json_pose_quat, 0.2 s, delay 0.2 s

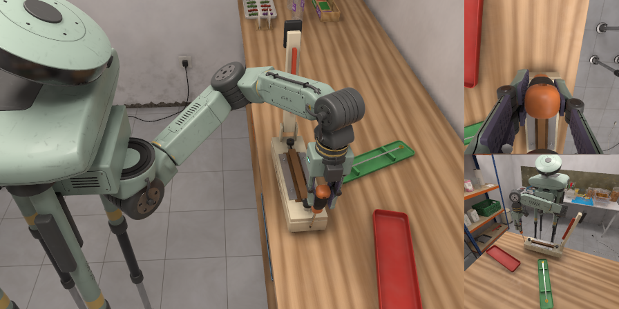R 659 -58 194, 0 0 -100, -100 -4 0, 31. Base. Camera 443 -657 889, 2 73 -68, 100 -4 -1
{"arm": {"position": [0.659, -0.058, 0.194], "rotation": [0.001, -0.720, 0.694, 0.002], "gripper": 0.031}, "base": [0.000, 0.000, 0.000]}

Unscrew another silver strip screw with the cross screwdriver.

{"arm": {"position": [0.658, -0.031, 0.195], "rotation": [0.002, -0.721, 0.693, 0.002], "gripper": 0.026}}
